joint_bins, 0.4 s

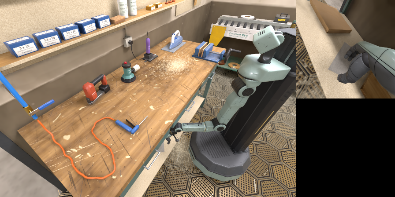R joints 9 1 89 -2 -55 4, 580 -69 306, -3 1 -100, 97 -22 -3, 69, tips 20 12 148, 27 100 150, 5 100 150, -16 101 146. Torso joints 265. Camera 812 665 1593, -10 -73 -67, -99 16 -3

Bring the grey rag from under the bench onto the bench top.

140 133 114 135 142 117 152 128 128 128 128 128 128 128 128 128 128 128 128 128
